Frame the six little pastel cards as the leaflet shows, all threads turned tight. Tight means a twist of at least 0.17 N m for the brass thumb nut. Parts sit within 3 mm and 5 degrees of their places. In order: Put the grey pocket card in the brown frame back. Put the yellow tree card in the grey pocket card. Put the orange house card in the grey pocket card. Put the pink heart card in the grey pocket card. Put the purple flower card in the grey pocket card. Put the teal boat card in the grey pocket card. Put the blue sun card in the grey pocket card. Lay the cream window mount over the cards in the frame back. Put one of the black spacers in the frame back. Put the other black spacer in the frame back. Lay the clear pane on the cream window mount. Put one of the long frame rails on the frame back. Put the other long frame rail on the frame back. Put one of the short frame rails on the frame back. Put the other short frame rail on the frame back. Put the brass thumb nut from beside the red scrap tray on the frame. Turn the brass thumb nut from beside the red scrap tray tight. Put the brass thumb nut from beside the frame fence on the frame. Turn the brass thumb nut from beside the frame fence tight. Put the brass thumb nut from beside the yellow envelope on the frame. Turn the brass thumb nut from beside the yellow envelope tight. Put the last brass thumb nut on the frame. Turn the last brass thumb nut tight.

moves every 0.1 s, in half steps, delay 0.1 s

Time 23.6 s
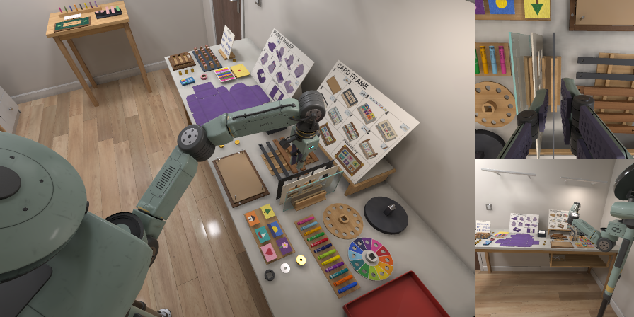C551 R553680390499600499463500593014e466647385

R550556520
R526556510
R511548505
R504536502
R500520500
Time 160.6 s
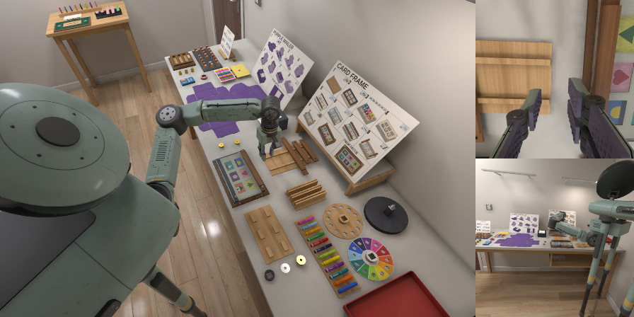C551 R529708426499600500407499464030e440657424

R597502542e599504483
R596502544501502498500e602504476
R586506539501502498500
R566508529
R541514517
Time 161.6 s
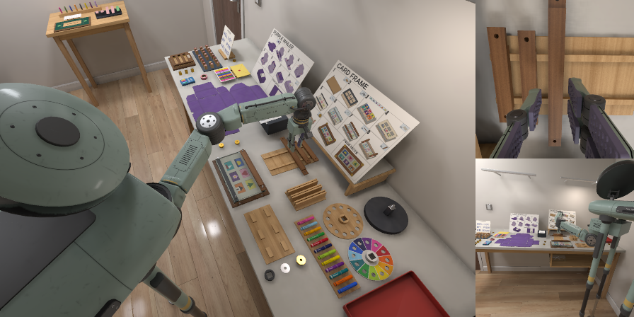C551 R560712439500600499406500465030e473661417

R500516500
R498534499
R496546498500502500500
R498546499
R498538499
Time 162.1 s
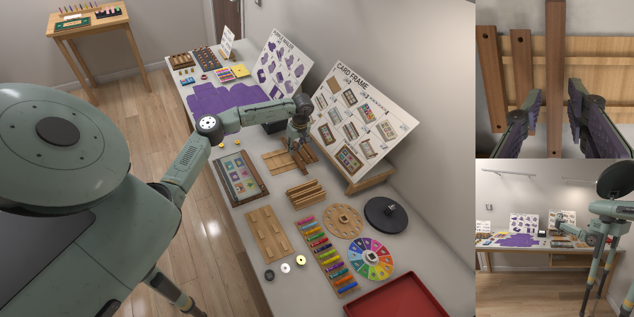C551 R559719439500600500406500466030e472665418

R500526500e495506502
hold
R500502500
R500500500
hold
R500500500500500500483
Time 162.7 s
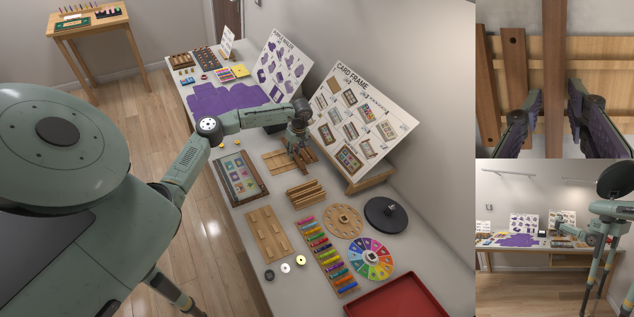C551 R559724439500600500406500466030e471667418

hold
hold
hold
R500482500
R500460500
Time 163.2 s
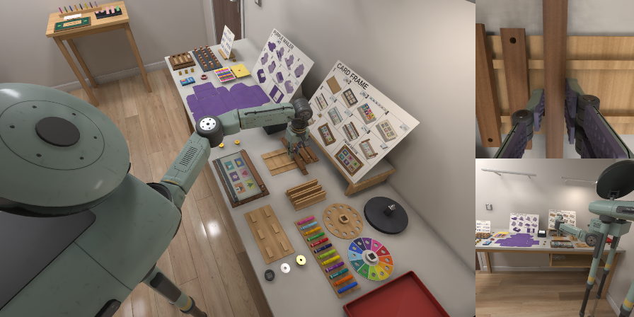C551 R559724439500600500406500466022e471667418

R500438500
R495432497
R478448490
R456472481e447476514
R429490473
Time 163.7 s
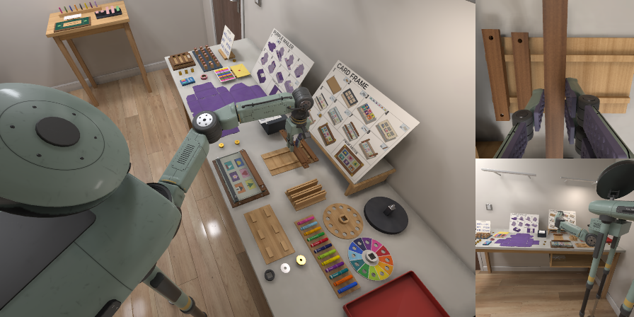C551 R556710438500600500406500466022e470661418

R409496463
R400500459497498501500
R397500455e391492514
R397500455497498501500e397488506
R399500456e400494501
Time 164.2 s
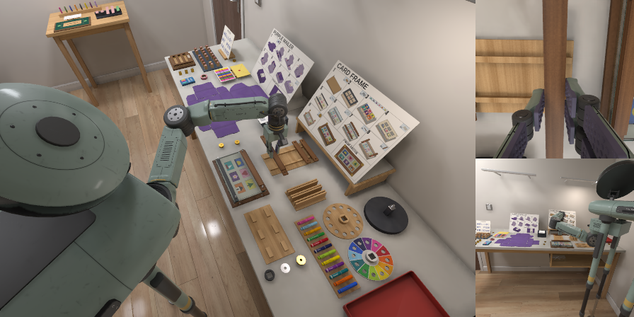C551 R532709427501600500406501465022e444658423

R395502456499498502500e398498496
R395500456e399498489
R395500454e400500483
R397500455497498501500e400500477
R401500457
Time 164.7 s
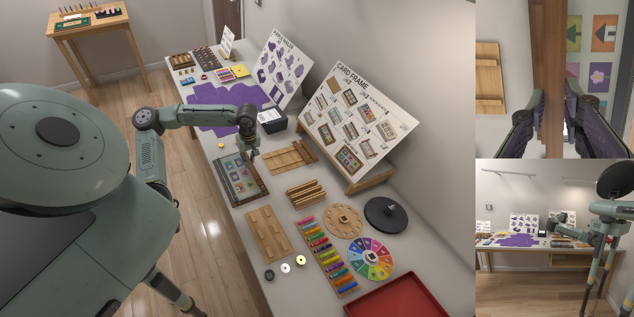C551 R504709416501600501407501464022e416657421

R402500460
R417506465
R437512474
R467522486
R489528495499498502500
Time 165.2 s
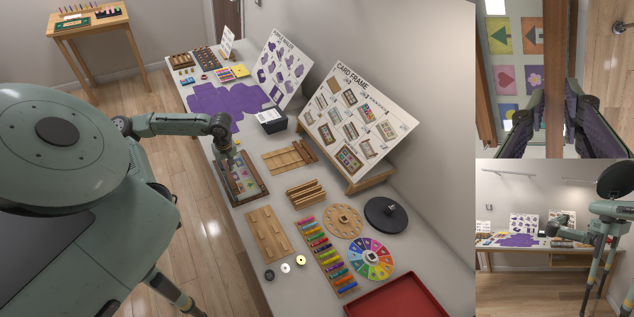C551 R483710407501600500407501463022e394659413

R498522499
R500508500500500500500
hold
hold
hold
R500504500
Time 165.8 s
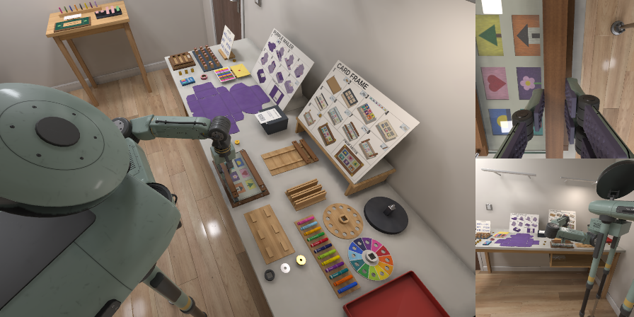C551 R483714406500600500407500463022e393661413

R500506500500498500500
R500508500
R500506500
R500506500
R500506500
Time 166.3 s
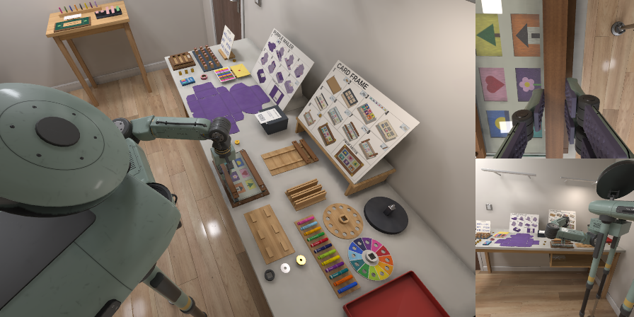C551 R483716406500600500407500462022e393662413

hold
hold
R500500500
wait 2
R500504500
R497510501
R497510501
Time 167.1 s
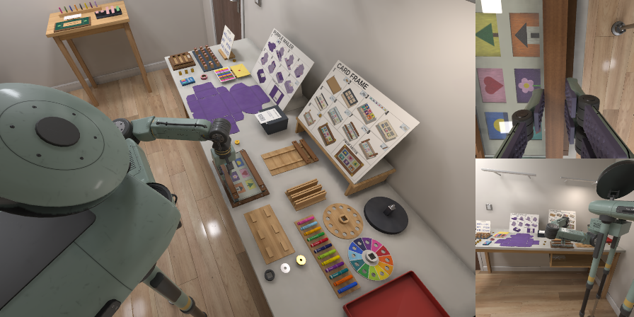C551 R483717406500600500407500462022e392663413

R499506497
R502502496
R504502497
R504502502
R503502504
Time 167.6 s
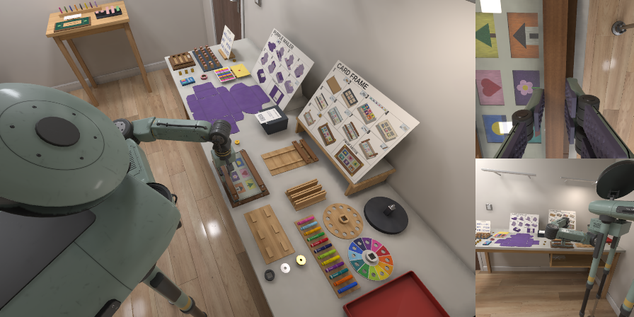C551 R483718406500600500407500462022e393663414

hold
R499502502
hold
R500502500
hold
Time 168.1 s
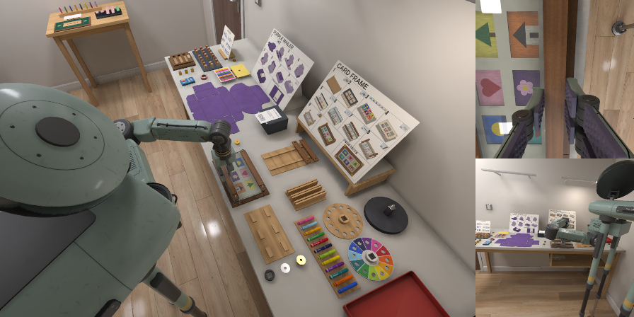C551 R483719406500600500407500462022e392664414

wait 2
R500502500
R500506500
R500508500
R500508500e498498499
R500506500e498498499
Re498498499
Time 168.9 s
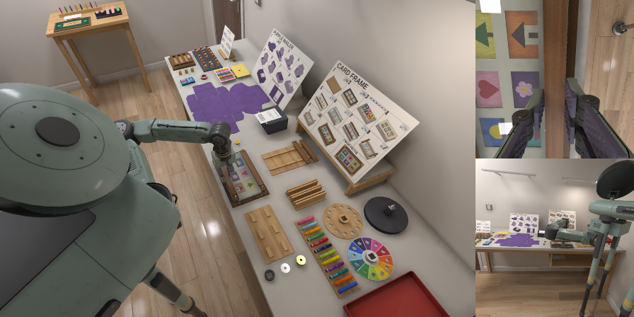C551 R483720406500600500407500462022e392664414

hold
hold
R500500500500500500510
R500500500500500500505
hold
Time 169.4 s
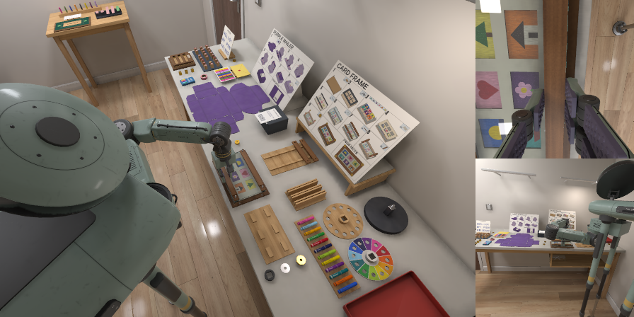C551 R483721406500600500407500462024e392664414

hold
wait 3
R500482500
R500460500
R502438501
R505426503
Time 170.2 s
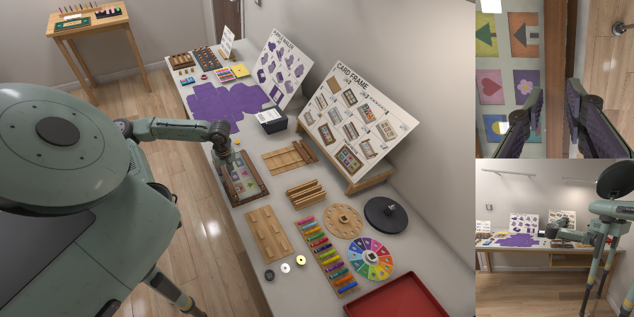C551 R483717406500600500407500462027e392662413

R526438510
R550464520e553472519
R578484533e573478528
R593496538500502500504e589486532
R602500542e601492530
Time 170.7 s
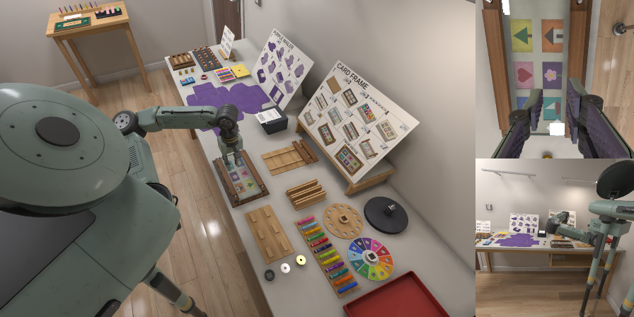C551 R492704411500600499407500462027e403655416

R604500543e602496524
R605500544e600500519
R604500543501502498500e600502513
R604502543e601502506
R602502542e599504501
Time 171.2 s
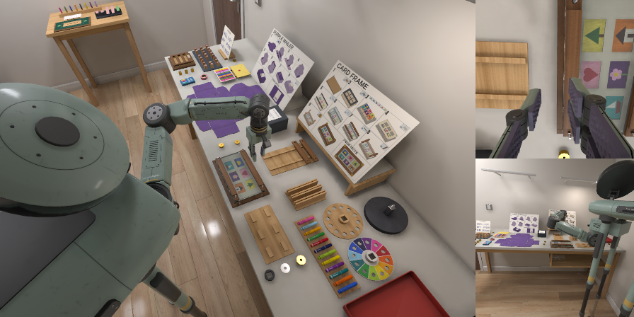C551 R520703422500600499407499463031e430654423

R603500545e602506496
R603502545503502499500e605508488
R602504542e607510480
R604502543e610510470
R601502544e612512460
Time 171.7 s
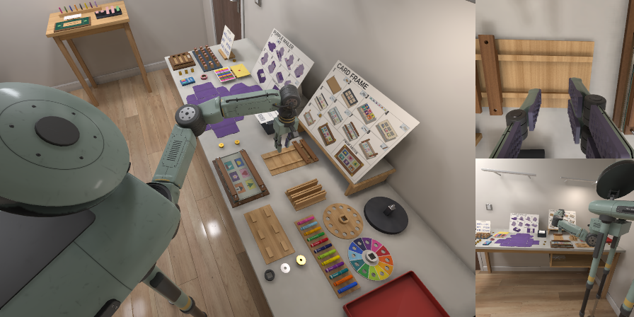C551 R547703433499600499407499464031e458655420

R596504541503502499500e615512449
R576518532
R551534522
R524542514
R508538506
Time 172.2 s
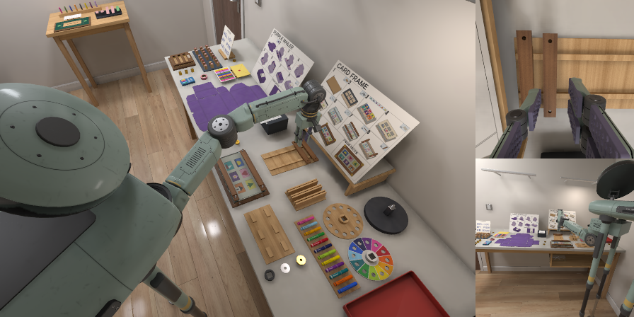C551 R568707442499600499406499465031e486660409

R501524503501500498500
R500508500
hold
hold
R500516500
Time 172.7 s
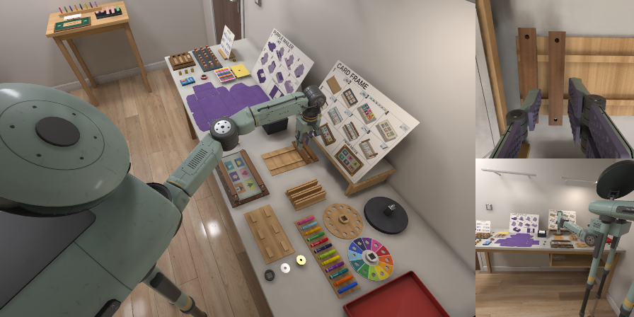C551 R569712443500600499406500465031e486662410

R498534499
R496546498
R498548499502502501500
R498538499e497510505
R498528499
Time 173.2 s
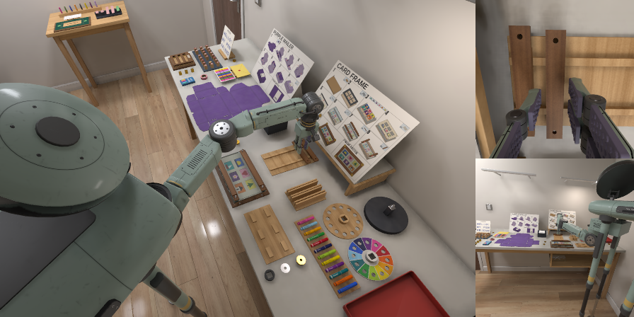C551 R569720442500600500406500466031e484667412

R500512500
hold
hold
hold
R500500500500500500482
hold
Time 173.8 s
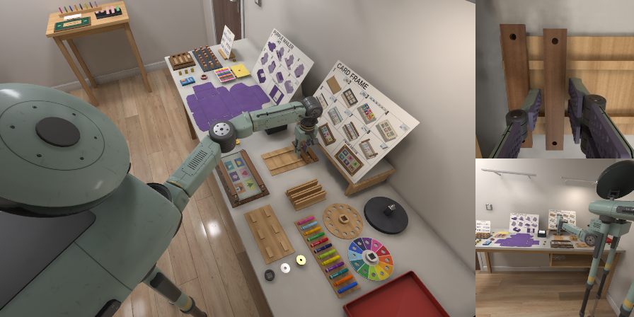C551 R569724442500600500406500466031e483668412

hold
hold
hold
hold
hold
